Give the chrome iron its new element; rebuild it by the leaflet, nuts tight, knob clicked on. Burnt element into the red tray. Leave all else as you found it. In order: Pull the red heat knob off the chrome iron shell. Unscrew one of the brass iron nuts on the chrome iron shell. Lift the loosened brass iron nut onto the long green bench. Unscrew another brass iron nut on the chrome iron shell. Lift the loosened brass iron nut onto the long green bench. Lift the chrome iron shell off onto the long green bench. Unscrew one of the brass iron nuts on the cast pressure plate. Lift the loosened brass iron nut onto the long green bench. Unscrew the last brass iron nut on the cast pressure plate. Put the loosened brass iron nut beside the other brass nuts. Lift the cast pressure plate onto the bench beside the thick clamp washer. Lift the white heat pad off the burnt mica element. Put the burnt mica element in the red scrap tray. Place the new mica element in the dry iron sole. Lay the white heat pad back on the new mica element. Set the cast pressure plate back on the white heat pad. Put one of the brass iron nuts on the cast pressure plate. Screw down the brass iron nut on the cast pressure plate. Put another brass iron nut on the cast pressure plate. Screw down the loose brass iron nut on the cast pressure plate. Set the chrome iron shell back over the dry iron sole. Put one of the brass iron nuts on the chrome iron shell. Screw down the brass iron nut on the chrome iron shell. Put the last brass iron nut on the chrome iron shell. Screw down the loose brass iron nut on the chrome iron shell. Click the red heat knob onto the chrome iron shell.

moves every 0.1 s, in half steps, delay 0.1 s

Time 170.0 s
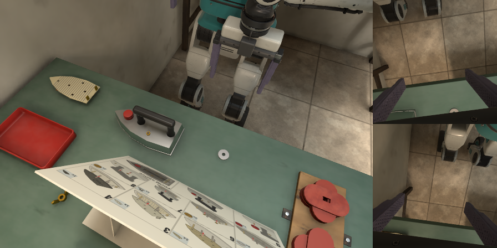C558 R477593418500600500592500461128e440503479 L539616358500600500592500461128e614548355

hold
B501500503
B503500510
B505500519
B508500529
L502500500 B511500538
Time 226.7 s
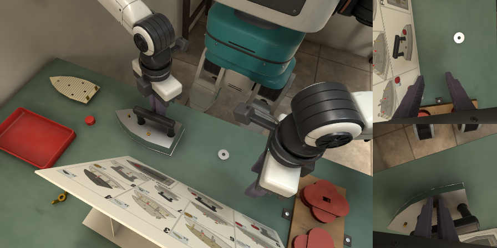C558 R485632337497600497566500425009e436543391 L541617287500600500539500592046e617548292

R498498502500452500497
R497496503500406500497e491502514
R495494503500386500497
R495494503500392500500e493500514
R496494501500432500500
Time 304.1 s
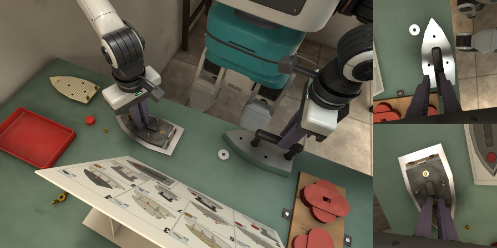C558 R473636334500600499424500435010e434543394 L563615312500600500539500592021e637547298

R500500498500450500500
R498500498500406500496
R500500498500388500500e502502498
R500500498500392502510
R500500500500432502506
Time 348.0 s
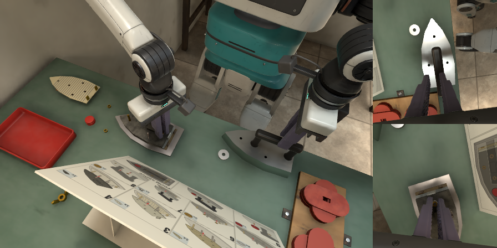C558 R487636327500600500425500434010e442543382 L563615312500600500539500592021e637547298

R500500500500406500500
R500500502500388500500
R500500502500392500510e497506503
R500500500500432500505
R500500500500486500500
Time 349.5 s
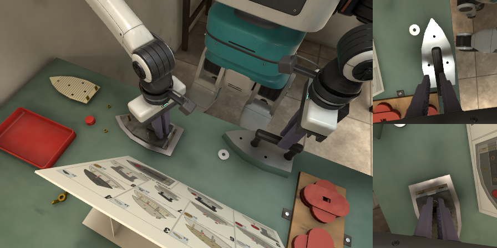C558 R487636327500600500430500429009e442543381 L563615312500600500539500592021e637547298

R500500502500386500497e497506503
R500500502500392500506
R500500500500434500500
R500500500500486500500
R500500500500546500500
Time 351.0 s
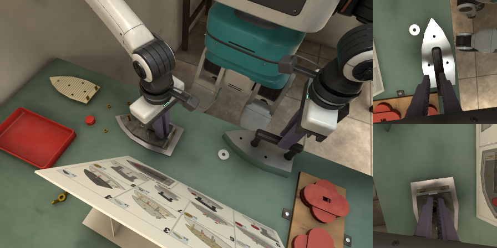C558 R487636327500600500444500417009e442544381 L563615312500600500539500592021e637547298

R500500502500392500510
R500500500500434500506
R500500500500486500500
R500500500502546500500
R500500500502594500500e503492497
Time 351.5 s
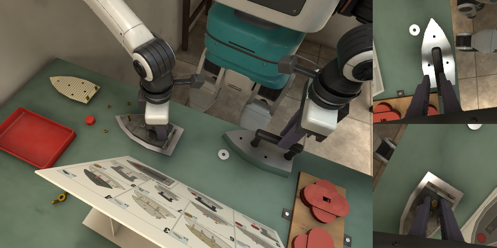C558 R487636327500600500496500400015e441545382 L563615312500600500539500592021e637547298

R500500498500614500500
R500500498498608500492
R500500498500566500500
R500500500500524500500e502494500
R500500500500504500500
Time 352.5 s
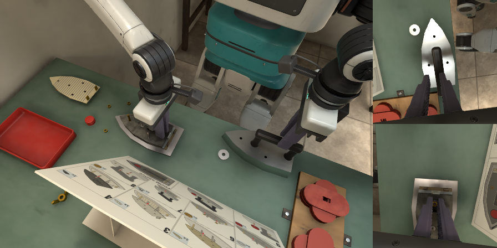C558 R487636327500600500464500407010e442544382 L563615312500600500539500592021e637547298

R500500500500434500505
hold
hold
hold
hold
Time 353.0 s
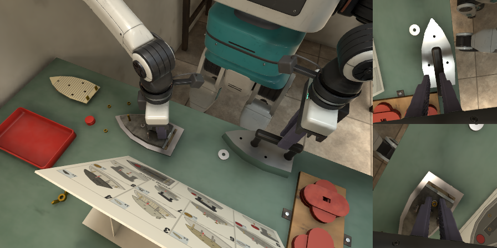C558 R487636327500600500503500400015e442545382 L563615312500600500539500592021e637547298

hold
R500500500500548500500
R500500500500598500500e502490500
R500500500500616500500
R500500498500608500492
R500500498500566500500
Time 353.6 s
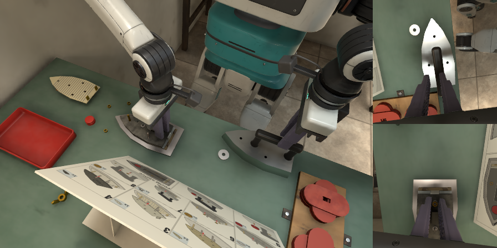C558 R487636327500600500439500421015e442544382 L563615312500600500539500592021e637547298

R500500500500524500500
hold
R500500500500490500500
R500500500500450500496e498498502
R500500502500406500500
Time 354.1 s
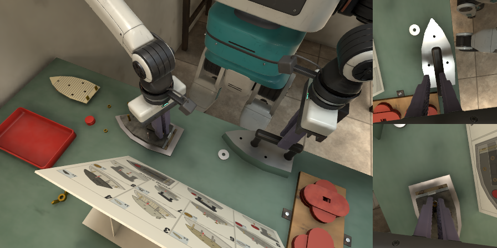C558 R487636327500600500430500429010e442544381 L563615312500600500539500592021e637547298

R500500502500386500500
R500500502500392500510
R500500500500434500506
R500500500500486500500
R500500500500546500500e505488497
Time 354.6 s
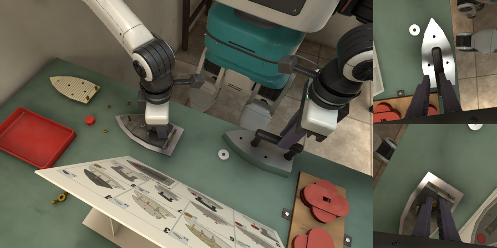C558 R487636327500600500503500400019e441546382 L563615312500600500539500592021e637547298

R500500500500594500500
R500500498500614500500
R498500498500608500492
R498500498500566500500
R500500500500524500500
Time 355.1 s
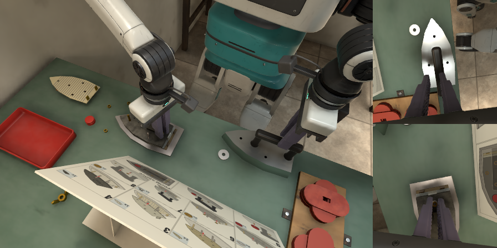C558 R487636327500600500428500431010e442543382 L563615312500600500539500592021e637547298

hold
R500500500500492500496
R500500502500450500500
R500500502500406500500e497504503
R500500502500386500500
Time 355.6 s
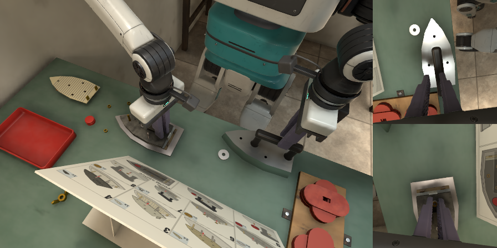C558 R487636327500600500444500417010e442544382 L563615312500600500539500592021e637547298

R500500502500392500510
R500500500500434500505
R500500500500486500500
R500500500500546500500
R500500500502592500500e505488497
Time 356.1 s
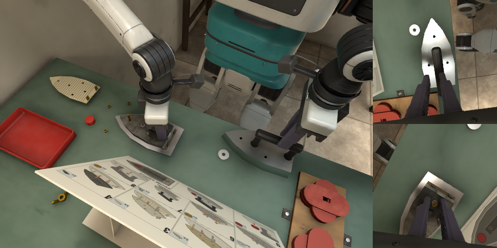C558 R487636327500600500496500400020e441545382 L563615312500600500539500592021e637547298

R500500498502612500500
R499498496500608500492
R500500500500568500500
R500500500500524500500
hold
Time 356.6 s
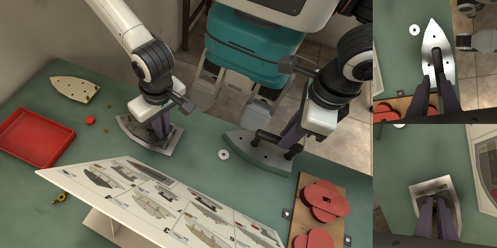C558 R487636327500600500425501434010e442543382 L563615312500600500539500592021e637547298

R500500500500492500496
R500500502500450500500
R500500502500406500500
R500500502500386500504e498506500
R500500502500392500510
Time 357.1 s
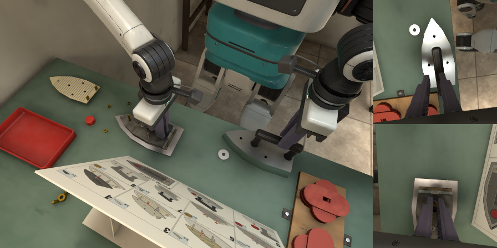C558 R487636327500600500463500407009e442545382 L563615312500600500539500592021e637547298

R500500500500434500506
R500500500500486500500
R500500500500546500500
R500500498500594500500e502492500
R500500498500614500500
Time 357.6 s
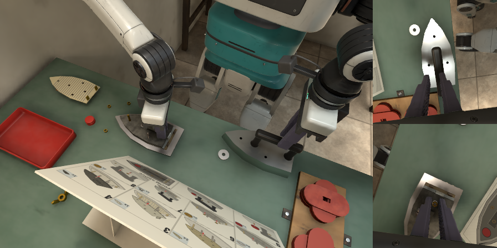C558 R487636327500600500478500402015e442545382 L563615312500600500539500592021e637547298

R500500498500608500492e505486497
R500500500500566500500
R500498500500524500500
hold
R500498500500490500500
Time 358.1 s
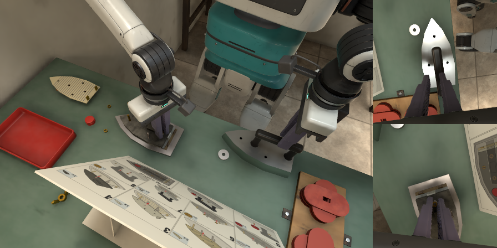C558 R487636327500600500424500435011e442543381 L563615312500600500539500592021e637547298

R500498500500450500490
R500498502500406500500
R500498502500386500500
R500500502500392500510
R500500500500434500505
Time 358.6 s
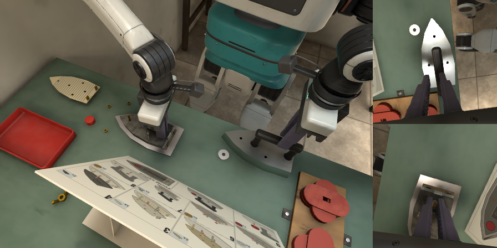C558 R487636327500600500484500401010e442545382 L563615312500600500539500592021e637547298

R500500500500486500500e502494500
R500500500500546500500
R500500500500594500500
R500500498500614500500
R500500498500608500492e505488497
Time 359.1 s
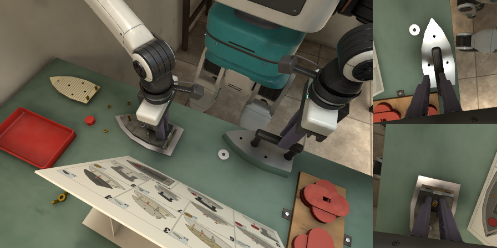C558 R487636327500600500457500410015e442544382 L563615312500600500539500592021e637547298

R500500498500566500500
R500498500500524500500
hold
R500498500500490500497
R502498500500450500497
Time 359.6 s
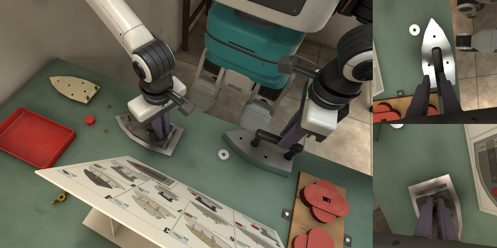C558 R487636327500600500425500434009e442543381 L563615312500600500539500592021e637547298

R502496500500406500497
R500494502500386498497
R500494502500392498497e495502505
R500494500500432500500
R500494500500476500497
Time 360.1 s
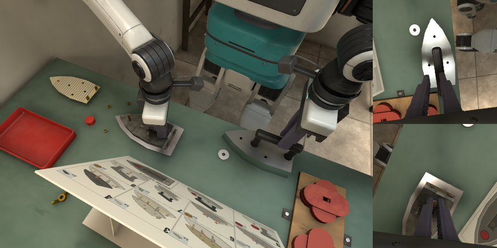C558 R487636327501600500499500400009e441545382 L563615312500600500539500592021e637547298

R500494500500498500497
R500494500500502500497
R500494500500500500497
R500496500500500500497
R500500500498500500506
hold
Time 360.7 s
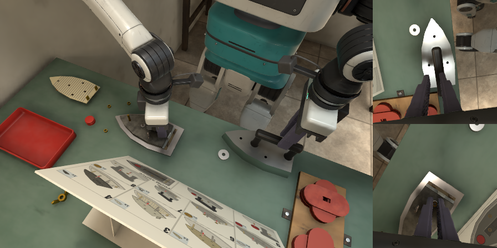C558 R487636327501600500504500400009e441545382 L563615312500600500539500592021e637547298

R500500500500510502500
R500500498502550502500
R500500500502592500500
R500502500500612500500
R500500500500608500492e504488499
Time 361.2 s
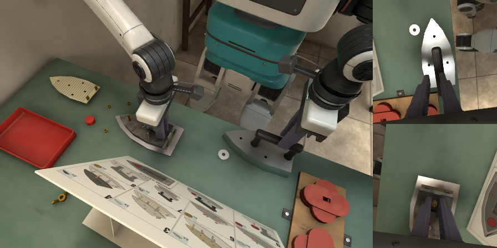C558 R487636327500600501457501410015e442545382 L563615312500600500539500592021e637547298

R500500500500568500500
R500500500500524500500
hold
hold
hold
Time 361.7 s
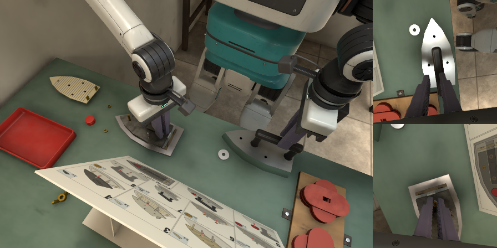C558 R487636327500600500424500435010e442543381 L563615312500600500539500592021e637547298

R500500500500492500497
R500500500500450500497
R500498502500406500497
R500496502500388500497
R500494502500392500500e495502505
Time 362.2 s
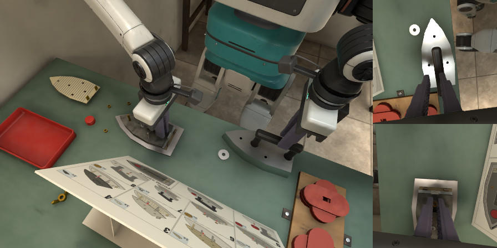C558 R488636327500600500463500407009e442544382 L563615312500600500539500592021e637547298

R500494500500432500500
R500494500500476500500
hold
hold
R500498498
R500500498500500500506
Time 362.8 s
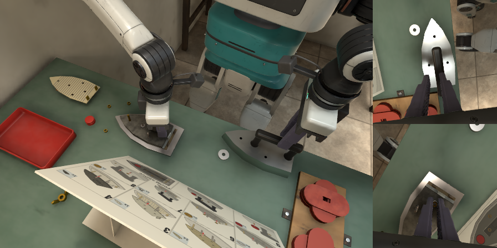C558 R488636327500600500504500400009e442545382 L563615312500600500539500592021e637547298

hold
R500500500500510500500
R500502500500550500500
R500502500500594500500
R500502500500612500500e505488497
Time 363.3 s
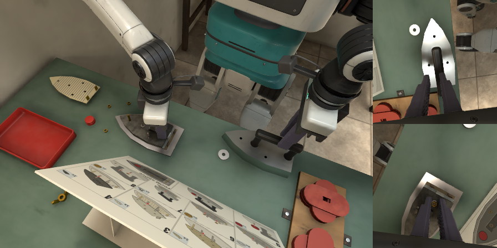C558 R488636327500600500487500401015e442545382 L563615312500600500539500592021e637547298

R500500500500608500492
R500498500500568500500
hold
R500502500
R500502500500500500500
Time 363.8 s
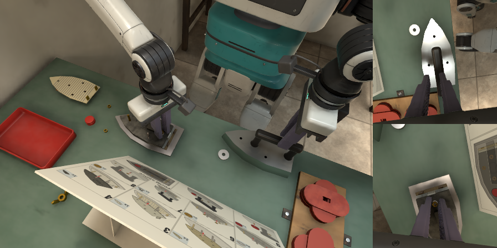C558 R487636327500600500425500434010e442543382 L563615312500600500539500592021e637547298

hold
R500500500500492500497
R500500500500450500497
R500498500500406500497
R500496500500388500497
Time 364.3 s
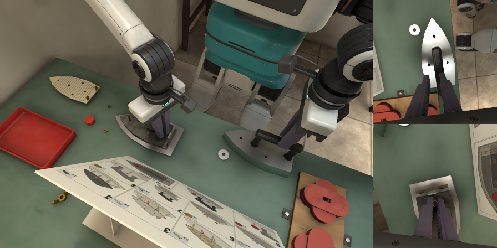C558 R487636327500600500436500423009e442544382 L563615312500600500539500592021e637547298

R500496500500392500500e498498502
R500494500500432500500
R500496500500476500500
hold
hold
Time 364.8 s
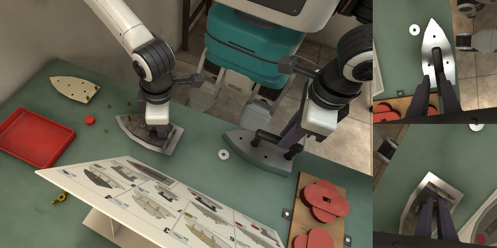C558 R488636327500600501504501400009e442545382 L563615312500600500539500592021e637547298

R500498498
R500500498500500500506
R500502498
R500502498498510500500
R500502498498550500500
R500502502500592500500
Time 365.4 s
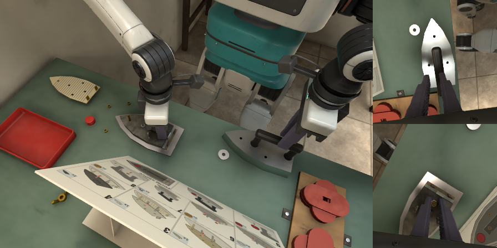C558 R488636327500600500496500400015e442545382 L563615312500600500539500592021e637547298

R500500500502612500500
R500500498502608500492
R500500500500568500500
R500500502500524500500
R500500500
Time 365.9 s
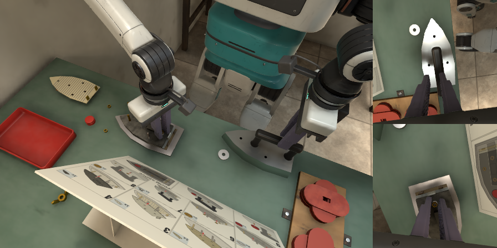C558 R488636327501600500425500434015e442544382 L563615312500600500539500592021e637547298

hold
hold
R500500500498492500500
R500498500498450500497e502494500
R500498500500406500497
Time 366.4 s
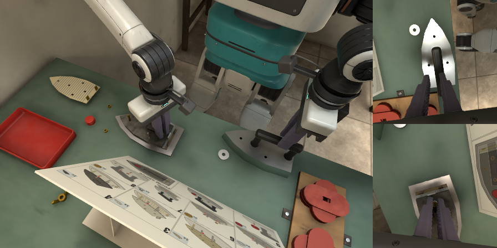C558 R487636327501600500430500429009e442544382 L563615312500600500539500592021e637547298

R500496500500388500497
R500494500500392500497
R500494500498432500497
R500494500498476500497
R500494500500496500497
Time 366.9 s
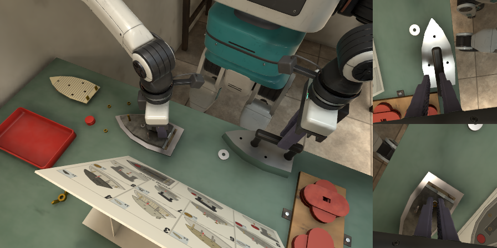C558 R488636327500600500503500400009e441546382 L563615312500600500539500592021e637547298

R500494500500500500497
R500494500500502500497
R500498500500502500497
R500500500500500500510
R500500500500500500506
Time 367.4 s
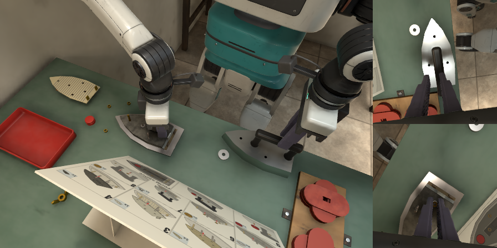C558 R488636327500600500503500400009e441546382 L563615312500600500539500592021e637547298

R500500500500510500500
R500502500500550500500
R500502500500592500500e505488497
R500500500500612500500
R500500498500608500492
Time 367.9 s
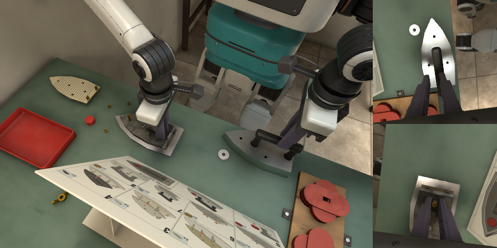C558 R488636327500600500457500410015e442545382 L563616312500600500539500592021e637547298

R500500500502568500500
hold
hold
R500500500500492500496
R500500502500450500500
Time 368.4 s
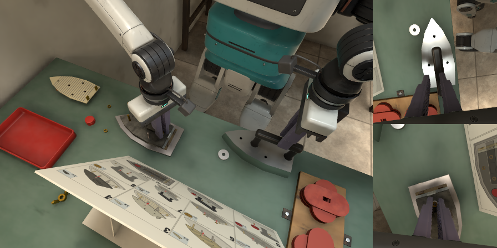C558 R487636327500600500425501434010e442544381 L563615312500600500539500592021e637547298

R500498502500406500500
R500496502500388500500e497504503
R500496502500392500500
R500494500500432500500
R500494500500476500500
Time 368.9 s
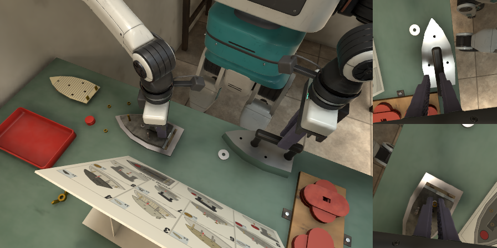C558 R488636327500600500500500400010e442545382 L563615312500600500539500592021e637547298

hold
hold
R500498498
R500500498500502500510
R500502498500502500505
R500502498500510500500
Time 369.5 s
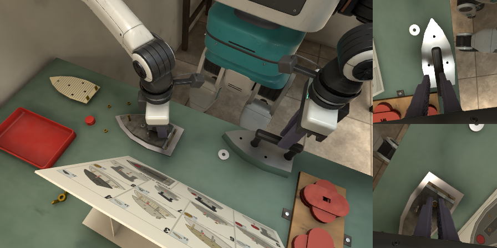C558 R488636327500600501503501400010e441546382 L563615312500600500539500592021e637547298

R500502500500550500500
R500502502500592500500e505488497
R500500500500612500500
R500500498500608500492
R500500500500566500500
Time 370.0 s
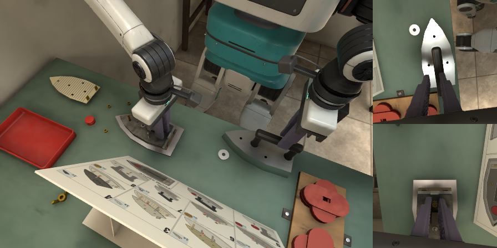C558 R488636327500600500439500421010e442544382 L563615312500600500539500592021e637547298

R500500500500522500500
hold
R500500500500492500496
R500498502500450500500
R500498502500406500500
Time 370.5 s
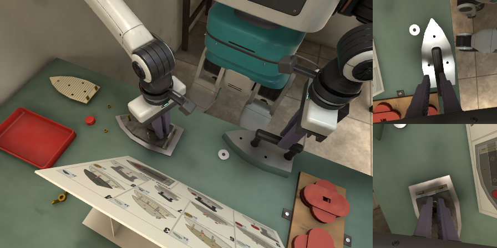C558 R488636327500600500430501429010e442544381 L563615312500600500539500592021e637547298

R502496502500388500500e500500500
R502494500500392500504
R500494500500432500500
hold
hold
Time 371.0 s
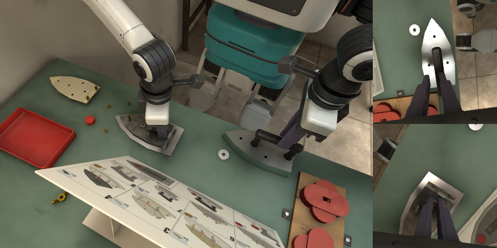C558 R488636327500600501503501400009e442545382 L563615312500600500539500592021e637547298

hold
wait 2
R502498500
R502500500498500500510
R502500500500500500506
R500500500500508500500
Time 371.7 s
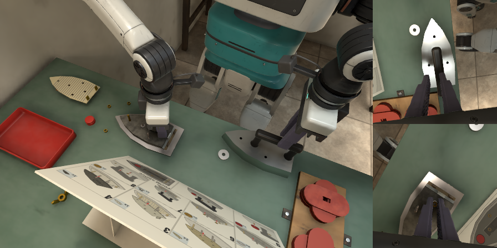C558 R488636327500600500503500400009e442545382 L563615312500600500539500592021e637547298

R502500500500550500500
R502500498500592500500
R500502500500612500500
R498502500500608500492e504486499
R498500500500568500500
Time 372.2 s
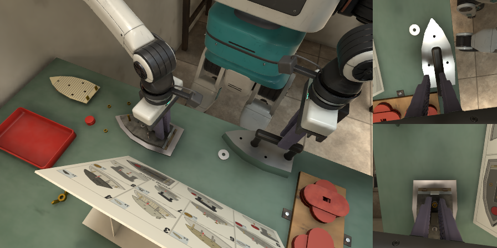C558 R488636327500600500439500421011e442545381 L563615312500600500539500592021e637547298

hold
hold
R500500502500492500500
R500500502500450500490
R500498502500406500500
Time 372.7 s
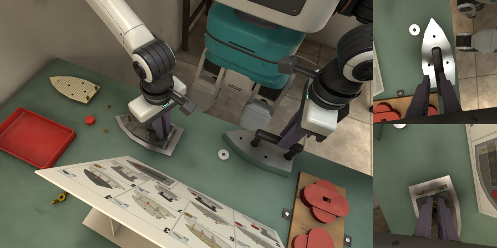C558 R488636327500600500430500429010e443543381 L563615312500600500539500592021e637547298

R500496502500388500500
R498494502500392500500
R498494500500432500500
hold
hold
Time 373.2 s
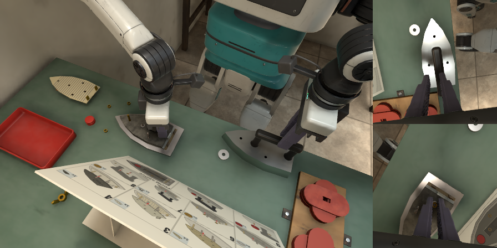C558 R488636327501600500504500400010e441546382 L563615312500600500539500592021e637547298

hold
R500498500
R500500500500500500510
R500500500500500500505
R500500500500508500500
R500502500500550500500e502490500
R500502500500592500500
